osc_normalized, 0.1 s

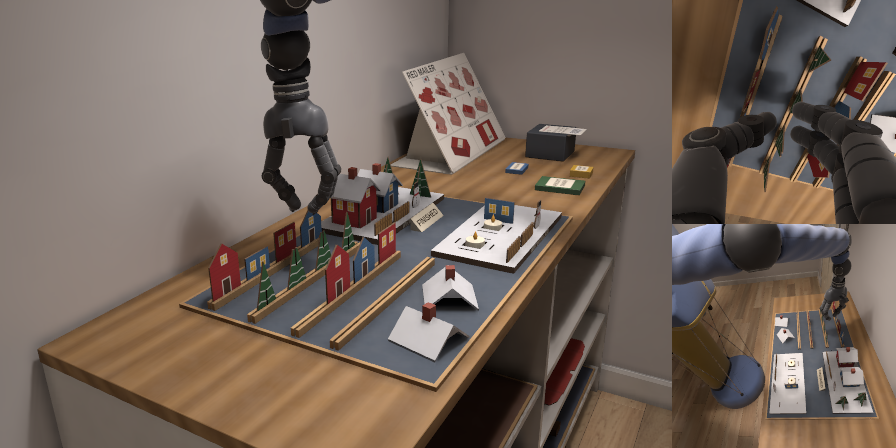R 870 -34 145, -6 -2 -100, -93 -36 6, 17, tips 0 -20 176, 15 19 178, -15 19 178. Base. Camera 197 791 513, 55 -75 -37, -81 -58 -4

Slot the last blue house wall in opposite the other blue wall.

[0.069, 0.113, -0.041, 0.001, 0.001, -0.114, 0.78, 0.000, 0.000, 0.000, 0.000, 0.000, 0.000, 0.000, 0.000, 0.000, 0.000, 0.000, 0.000]
